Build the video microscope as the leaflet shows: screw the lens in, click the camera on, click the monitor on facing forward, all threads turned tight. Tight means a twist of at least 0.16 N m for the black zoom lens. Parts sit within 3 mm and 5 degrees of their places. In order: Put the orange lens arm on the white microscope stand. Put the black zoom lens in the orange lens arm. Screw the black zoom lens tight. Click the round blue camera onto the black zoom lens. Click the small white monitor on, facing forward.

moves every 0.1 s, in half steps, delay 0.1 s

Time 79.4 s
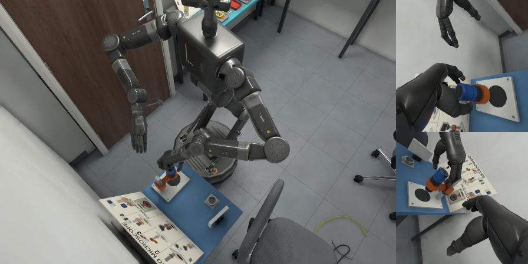C561 R430786393490594467518469407096t515488623i521606624m504606625r487607622l472604602e392734500 L465787361484593467598510480055t515488624i524418625m506419625r490459563l478460556e572734358

L522454503501506498500r500500502
L541442491503514497500t500498500r500501502l501501502
L563454465506522496500t500499500i500501500l501500501
L580474441506524494500t500497500i500503500m500502500l501500501
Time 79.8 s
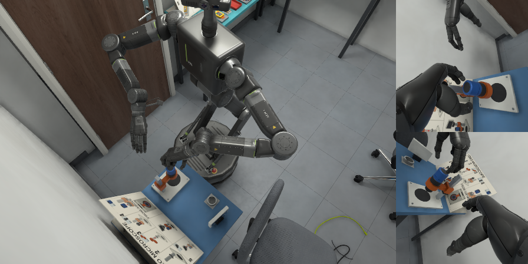C561 R430786393490594467518469407096t515488623i521606624m504606625r487607622l472604602e392734500 L471778359483594469596509474053t515487624i524419625m506419625r490459565l478461559e577728359

L586490428506524494500t501492500i500504500m500504500
L583500425506524494500t500498500i500502500m500502500
L581506424505526493500t500494500i500503500m500503500
L581512426505528493500t501484497i499509499m500509498r500500498l500500498
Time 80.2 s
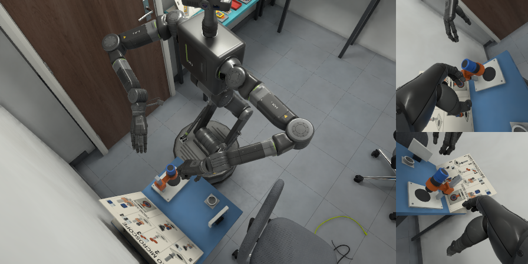C561 R430786393489594467518469407096t515488623i521606624m504606625r487607622l472604602e392734500 L489777344483596477590506457046t515483624i524422625m506422625r490460566l479461559e589716365

L578516428505526493500t500500501i500501500m500501500r500500501l500500501
L576522427505526493500t501490499i500506500m500506499r500500499l500500499
L576530429503526491500t499506501i501499501m500499501r500500501l500500501
L573536430503526491500
